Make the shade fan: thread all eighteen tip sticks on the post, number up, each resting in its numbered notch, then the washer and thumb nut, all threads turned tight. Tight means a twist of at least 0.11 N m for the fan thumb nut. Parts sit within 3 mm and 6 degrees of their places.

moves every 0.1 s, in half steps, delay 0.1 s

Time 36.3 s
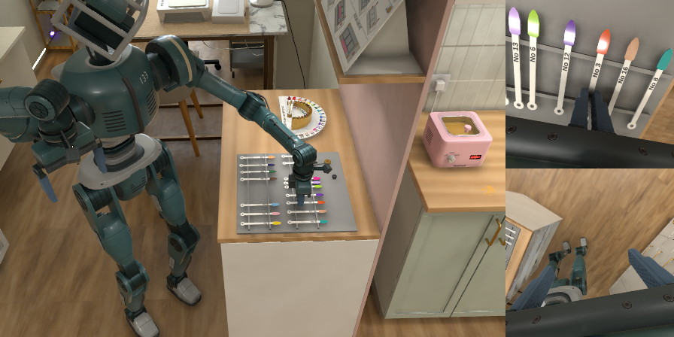C543 R408671425500600500431500427110e337633441 L544788521501600500502500400007e502732583

L502446559500486502500
L504448579500482502500
L505456591500478500500
L504464599500476500500
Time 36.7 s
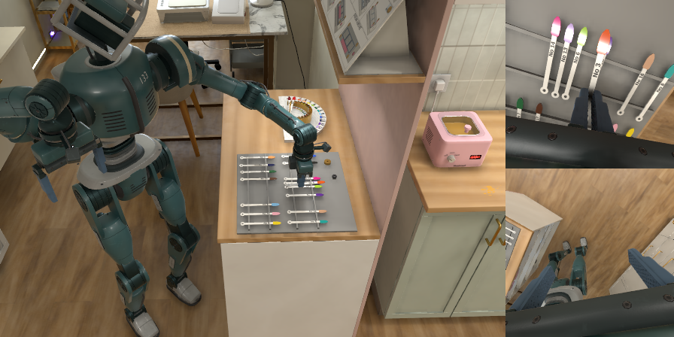C543 R408671425501600500431500427110e337633441 L544777537501600500515500401007e502727599

L504470603502476500500e489454591
L503478605502474500500
L504482603500474502500
L503486605500474502500
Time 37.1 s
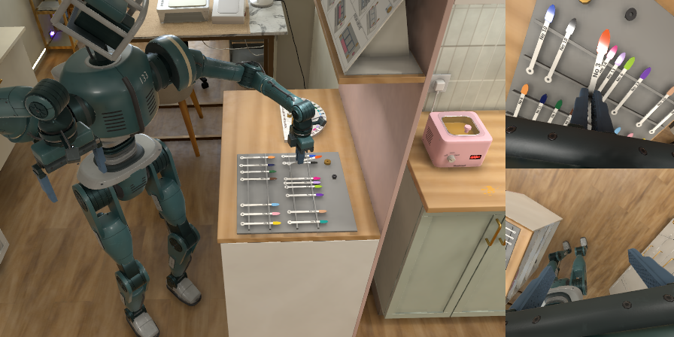C543 R408671425501600500431500427110e337633441 L545772559501600500534500406007e498716618

L503490605500476500500e482404575
L504494583500480500500
L502496561500486500500e489444531
L501500550502488500500e479488524
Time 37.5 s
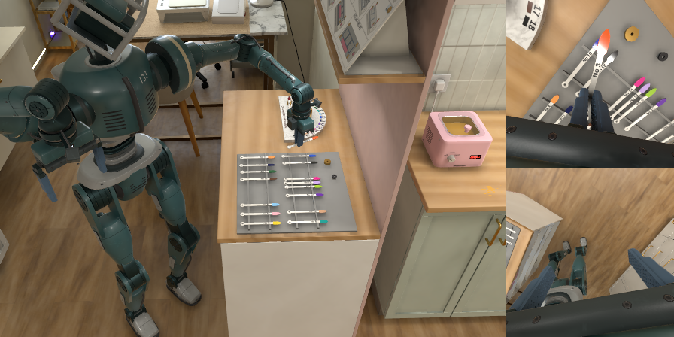C543 R408671425501600500431500427110e337633441 L545770577501600500548499412007e495699631

L500502554502488500500e465526525
L502502575502482500500e451550527
L502500599502476500500e441550530
L501500607502474500500
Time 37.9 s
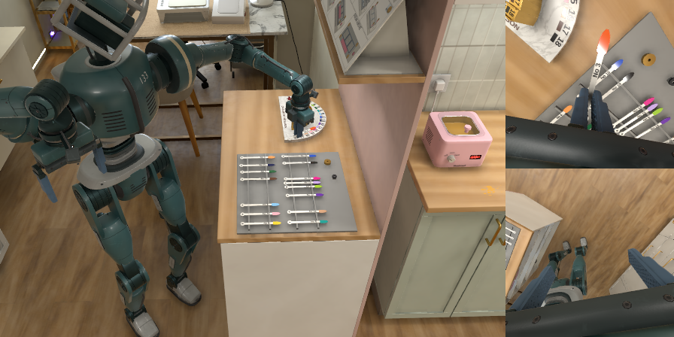C543 R408671425501600500431500427110e337633441 L546770593501600500559500419007e485707636

L503502609502474500500
L503502607500474500500
L503502605500476500500
L503502605502476500500
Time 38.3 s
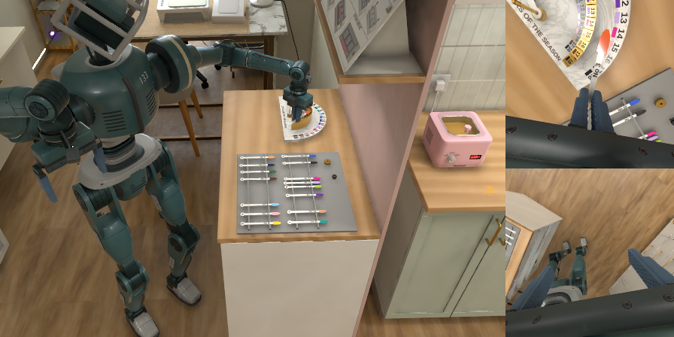C543 R408671425501600500431500427110e337633441 L546770617500600500573500432007e475713640

L503502605502474500500
L503504605502474500500
L503504605502474500500e493492505
L502504595500476500500e500490504
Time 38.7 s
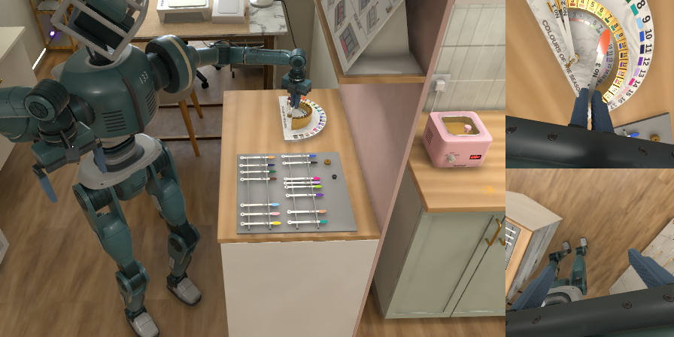C543 R408671425501600500431500427110e337633441 L547771640500600501585501448007e472713642

L503504585500480498500e506490503
L504506563502486498500
L502506540502490500500
L502504520
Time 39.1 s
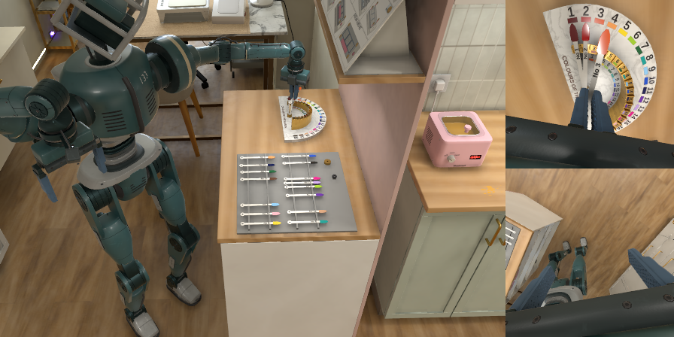C543 R408671425501600500431500427110e337633441 L547772655500600501591500459007e473712642

L501502508
hold
hold
L500502500
L500504500500498500500
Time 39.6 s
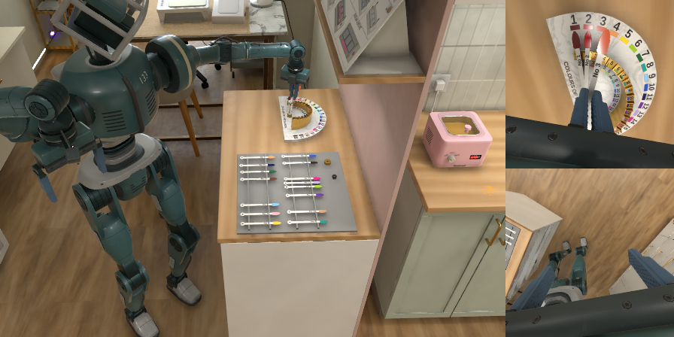C543 R408671425501600500431500427110e337633441 L547772656500600501591500459007e473712642

L500506500
L500508500
L500512500
L500514500
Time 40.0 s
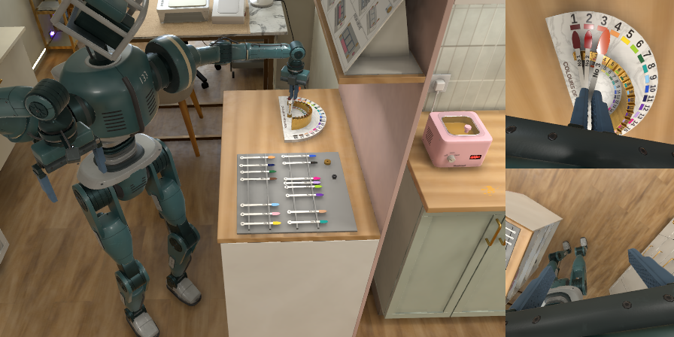C543 R408671425501600500431500427110e337633441 L547774656500600501592500460007e474712641

L500516500
L500520500
L500522500
L500524500
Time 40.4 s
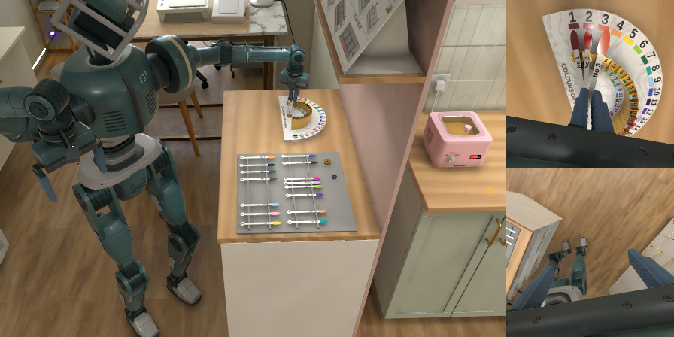C543 R408671425501600500431500427110e337633441 L547778656500600501592500460007e474713640

L500524500
L500524498
L500520500
L500516500
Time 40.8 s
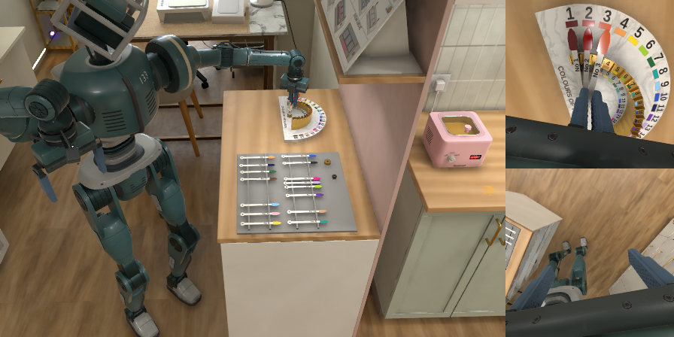C543 R408671425501600500431500427110e337633441 L547783656500600501592500460007e475715639

L500512500
L500510500
L500508500
L500504500500500500510
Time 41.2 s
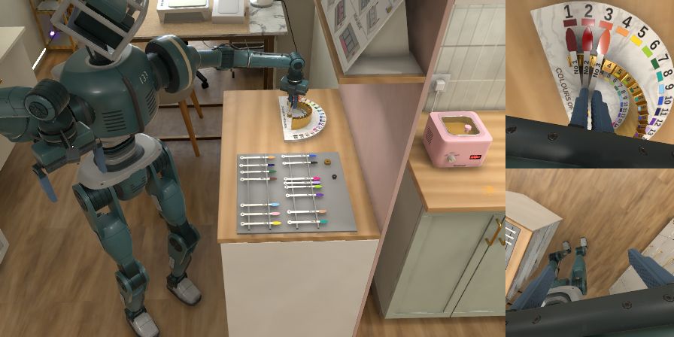C543 R408671425501600500431500427110e337633441 L547786656500600501592500460007e475716639

L500502500500500500507
hold
hold
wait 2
L493488489500506500516
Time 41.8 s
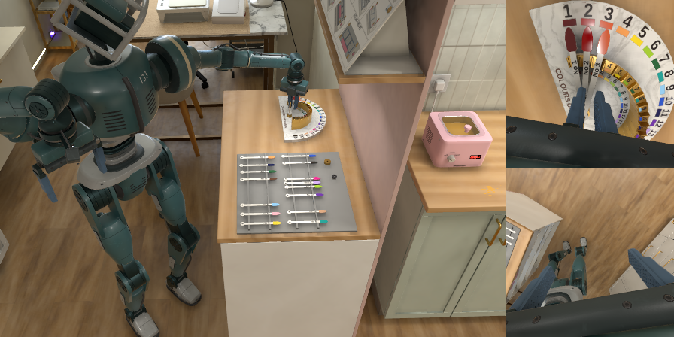C543 R408671425501600500431500427110e337633441 L547786656500600501592500460014e475716638

L484476476500512500500
L474474455500520500500
L464476438500528500500
L455482427500532500500e448502519
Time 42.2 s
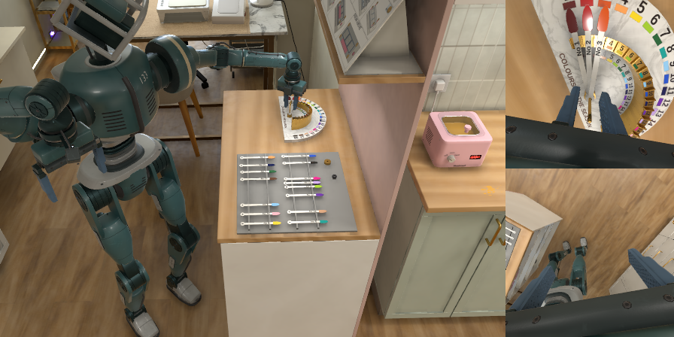C543 R408671425500600500431500427110e337633441 L542781646500600501585500447030e467717642

L450486420500534500500e452504515
L450490416498536500500e456524501
L450494416498538502500e462528496
L450496415500538502500e470516499
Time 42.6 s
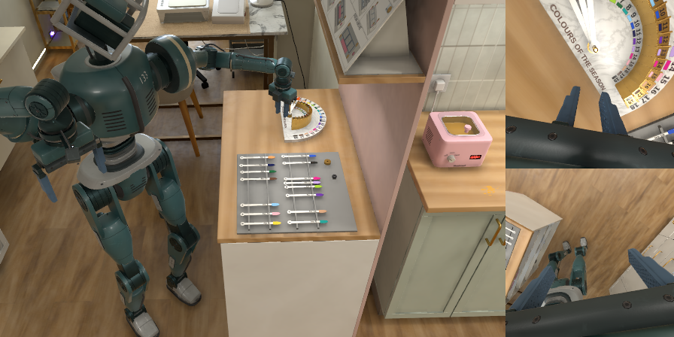C543 R408671425500600500431500427110e337633441 L531778628501600501567500426030e457720643

L450500416500536500500e478504504
L452502417498536500500
L452504417498536502500
L450506418500536502500
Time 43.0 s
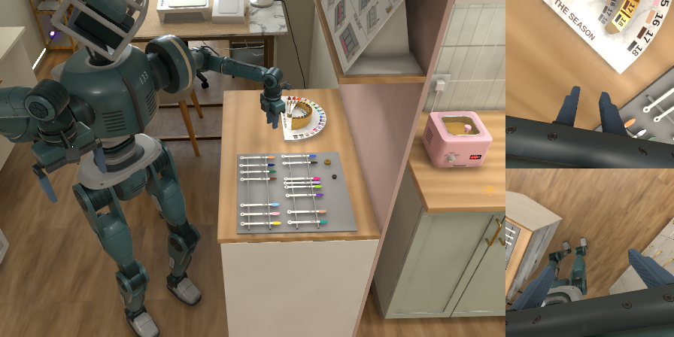C543 R408671425500600500431500427110e337633441 L520779610501600501544500410030e453721644

L450508418500536500500
L450510417498536500500
L452512419498536502500e522494498
L457516425500534502500
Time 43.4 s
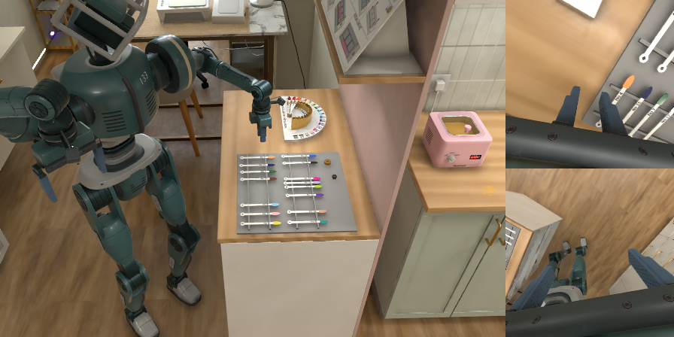C543 R408671425501600500431500427110e337633441 L509781592501600501518500402030e455721644

L463520434500530500500
L473522453498520500500
L483520474498512500500
L493512487
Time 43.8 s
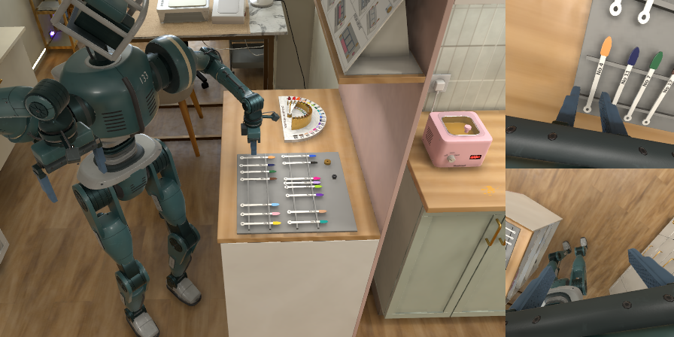C543 R408671425500600500431500427110e337633441 L503785581501600500501500400030e460721642

hold
hold
hold
L500508500500500502490
L500518500
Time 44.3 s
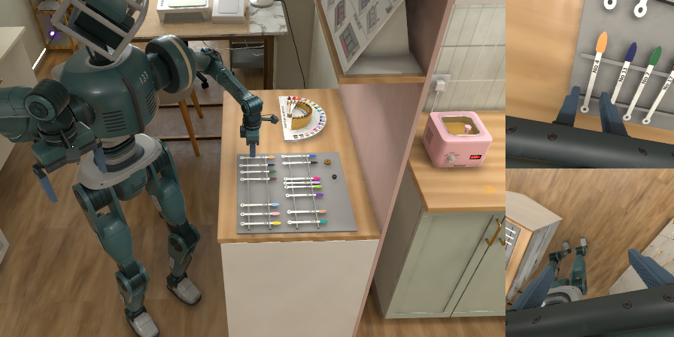C543 R408671425501600500431500427110e337633441 L503786580501600500501500400030e460722642

L500522500
L500520500
L500516500
L500512500
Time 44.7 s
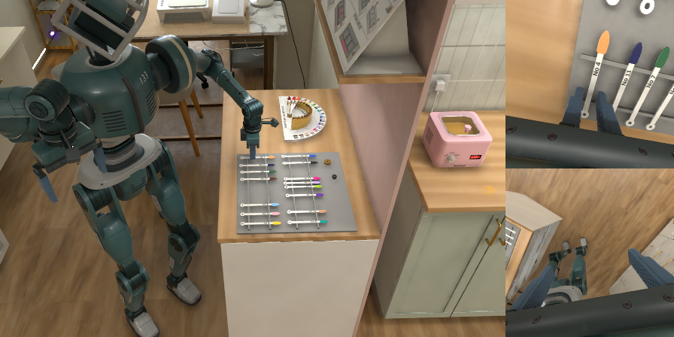C543 R408671425501600500431500427110e337633441 L503790581500600500501500400020e460723641

L500506500
L500504500
hold
L500500500500500500480
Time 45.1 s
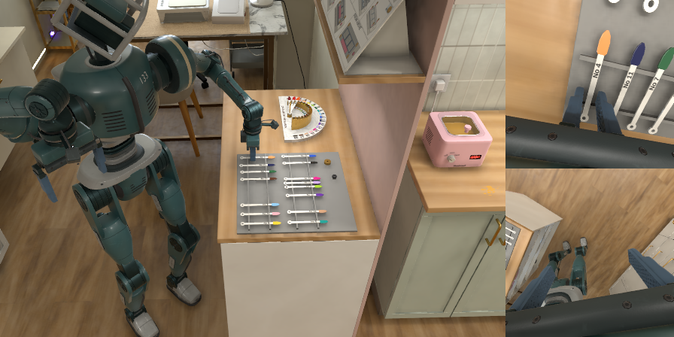C543 R408671425501600500431500427110e337633441 L503792581500600500501500400020e460723641

hold
hold
hold
hold
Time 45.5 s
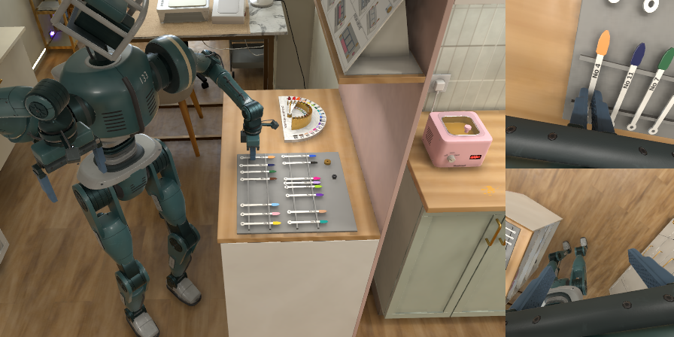C543 R408671425501600500431500427110e337633441 L503792580500600500501500400007e460723641

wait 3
L502484502
L505466511500498500500
L517452528500490500500
L530444545500482500500
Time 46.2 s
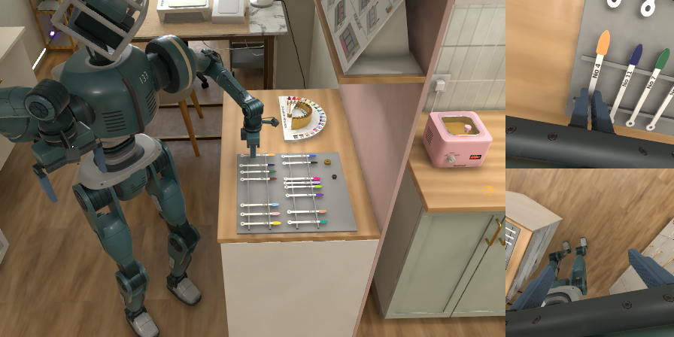C543 R408671425500600500431500427110e337633441 L504787582500600500502500400007e459721643

L540446562500476500500
L547454575500472500500
L550464584502470500500
L552472586502468500500
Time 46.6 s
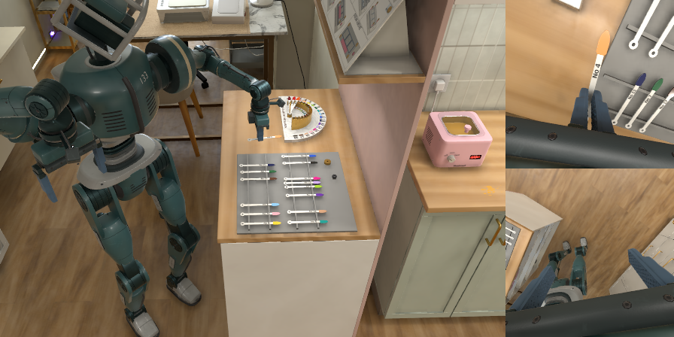C543 R408671425501600500431500427110e337633441 L513776597500600499521499402007e454719645

L554478586500468500500
L556482586500466500500e510492501
L556488586502466500500e518488502
L555492588502468498500
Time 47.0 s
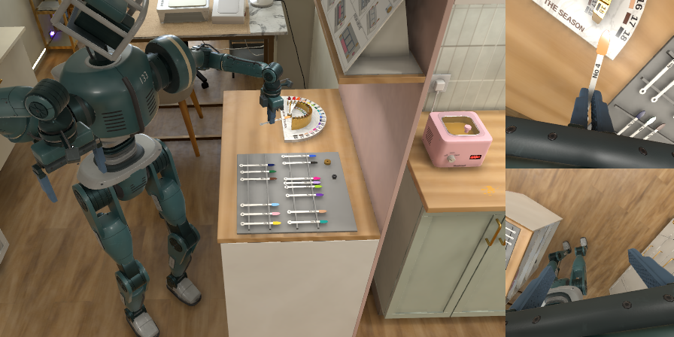C543 R408671425501600500431500427110e337633441 L525771616500600500545500411007e456718645

L555496588502468498500
L557498588502466498500
L556502586502466500500
L556504586502468500500
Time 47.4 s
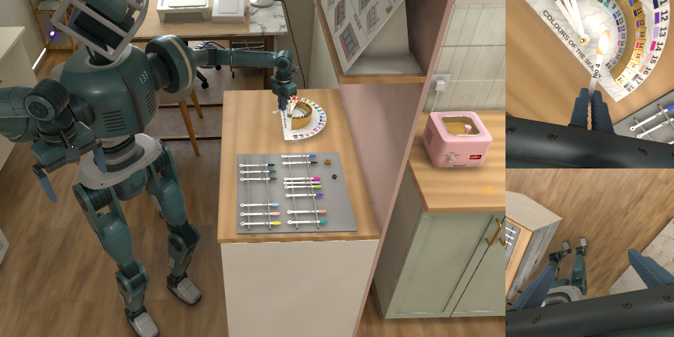C543 R408671425501600500431500427110e337633441 L537770635500600500566500425007e463716644

L552506580502470498500e549480491
L545506569502474498500e547478491
L533506550502482498500
L521506532502488500500
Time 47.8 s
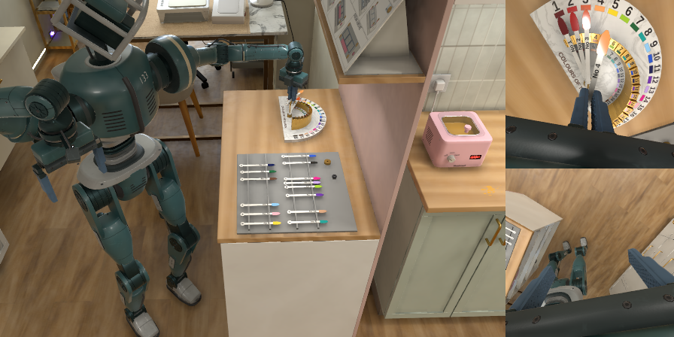C543 R408671425501600500431500427110e337633441 L547771652500600500580500441007e473713641

L510506517502494500500
L505504507
hold
hold
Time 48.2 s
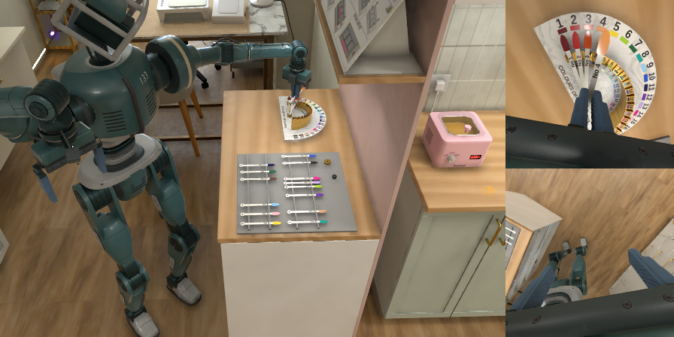C543 R408671425501600500431500427110e337633441 L549772655500600501583501444007e475712641

L500500500500498500500
hold
hold
L500502500
L500504500
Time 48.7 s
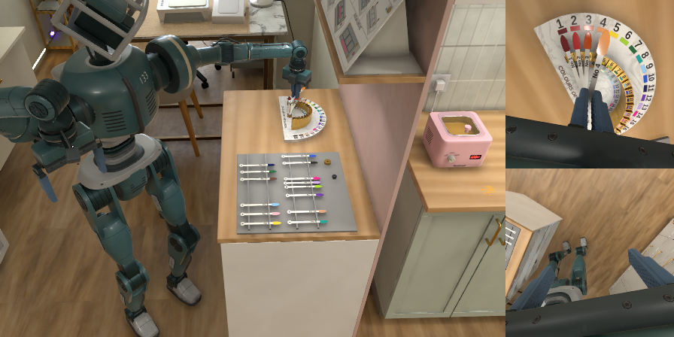C543 R408671425501600500431500427110e337633441 L549772655500600501583501445007e475712641

L500508500
L498510500
L498512498
L500516498
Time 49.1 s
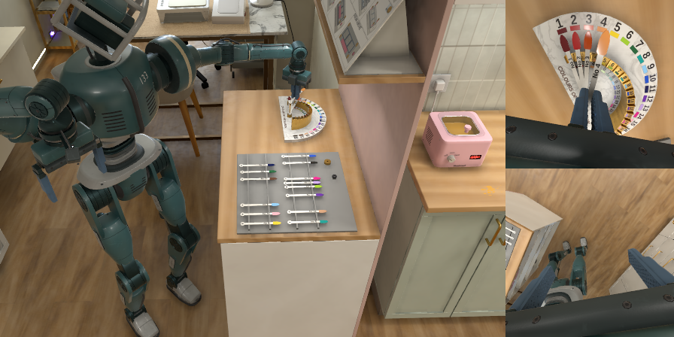C543 R408671425501600500431500427110e337633441 L549774655500600501583501445007e475713640

L502520500
L500524500
L500528500
L500534500
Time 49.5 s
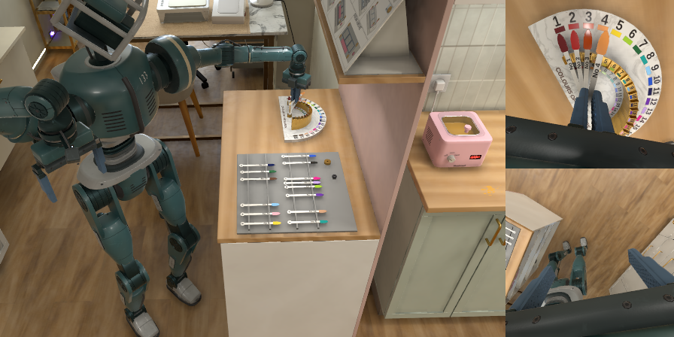C543 R408671425501600500431500427110e337633441 L549777655500600501583501444007e476714639

L502528500
L502518500
L500514500
L500514498
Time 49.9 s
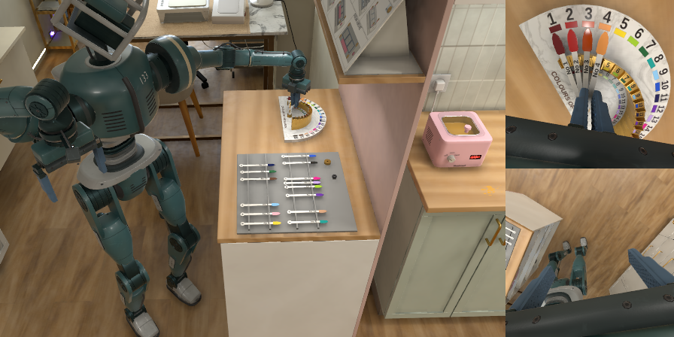C543 R408671425501600500431500427110e337633441 L549783655500600501583501445007e477716638

L500510500
L500510500498500500510
L500508500498500502507
hold
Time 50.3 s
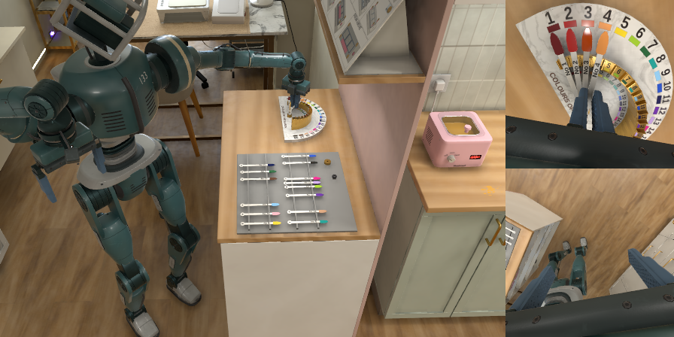C543 R408671425501600500431500427110e337633441 L549785655500600501583500444017e477716638

L500498500
hold
hold
hold
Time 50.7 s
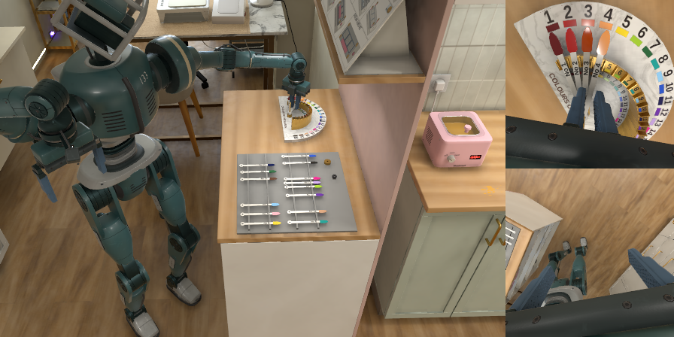C543 R408671425501600500431500427110e337633441 L549785655500600501583501444014e477716637

L500482500500500500516
L500460498
L495442485500504500500
L489432467500506500500
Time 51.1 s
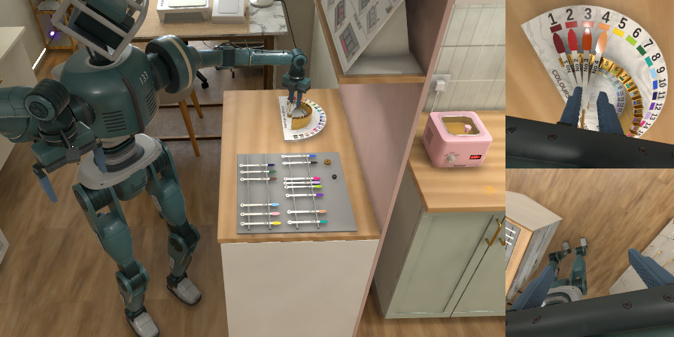C543 R408671425500600500431500427110e337633441 L549778654500600501582500443030e475714640

L480438440500510500500e466490521
L474456417500514500500
L472476403500518500500
L470490398500518502500
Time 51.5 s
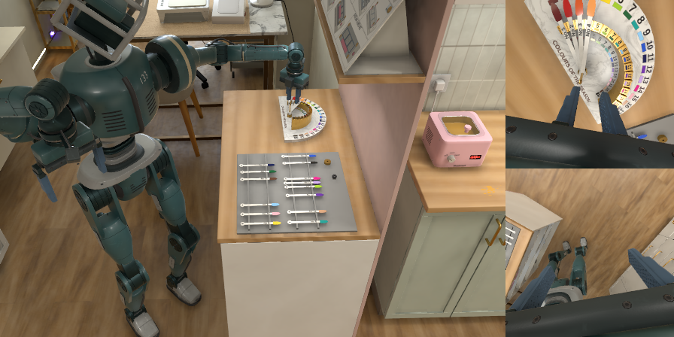C543 R408671425500600500431500427110e337633441 L544767637501600501576500435030e468714643

L468498396500518502500
L471502394498518502500
L471502394498518502500e504502496
L470502396498518500500e512496497
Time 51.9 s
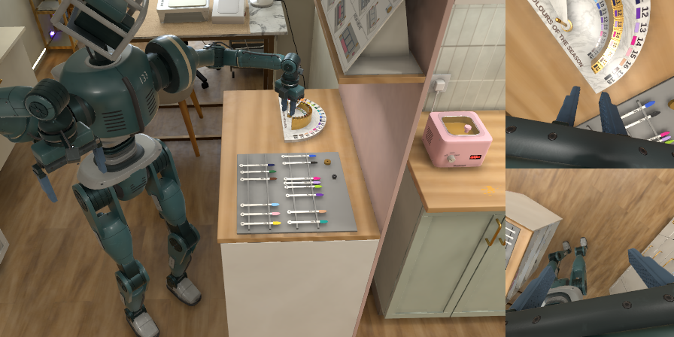C543 R408671425500600500431500427110e337633441 L537767614500600501567501426030e467716642

L469502394498520500500
L469500394498520502500
L471500394500518502500
L472500397500518500500
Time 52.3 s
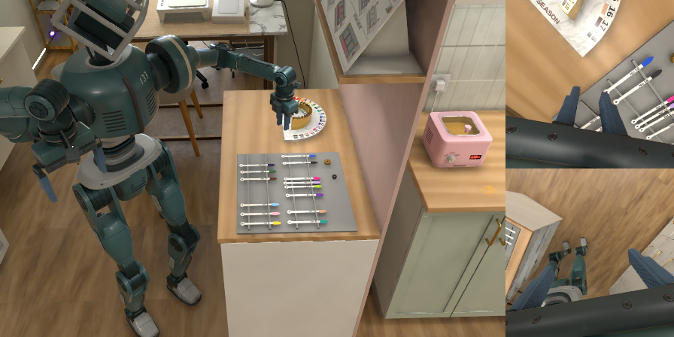C543 R408671425500600500431500427110e337633441 L530767591500600501556501417030e474715640

L473500395498518500500e557474478
L472500397498518500500e565462474
L477500415498516500500e561460472
L481500432498512502500
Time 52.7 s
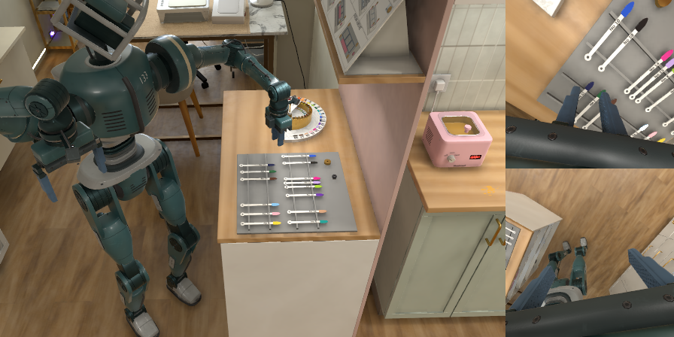C543 R408671425500600500431500427110e337633441 L524767570501600501544501410030e487707635

L484500440498510502500e545474470
L484500442498510500500e532510465
L482500438498510500500
L483500434498512500500
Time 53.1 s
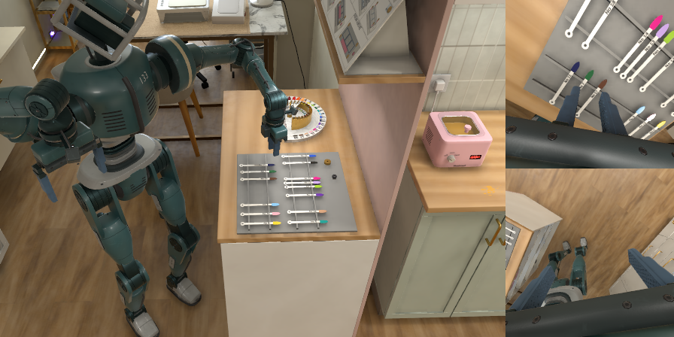C543 R408671425500600500431500427110e337633441 L520767557500600501537501407030e494709627

L479500426500514500500
L475502411500516500500
L472504399500518500500
L470506396500518500500e520552402
